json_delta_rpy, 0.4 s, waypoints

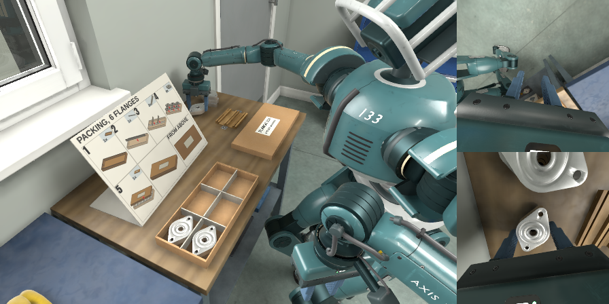R 413 -617 29, 1 1 -100, -94 35 0, 63. L 311 298 180, 0 0 -100, 100 0 0, 36. Base. Camera 515 497 679, -16 -76 -63, -98 21 0

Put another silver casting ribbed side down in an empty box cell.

{"right": {"position": {"x": 0.3, "y": 0.1, "z": 24.5}, "rotation": {"roll": 0.0, "pitch": -0.1, "yaw": 0.1}, "grip": 0.49}, "left": {"position": {"x": 0.0, "y": 0.1, "z": 0.0}}}
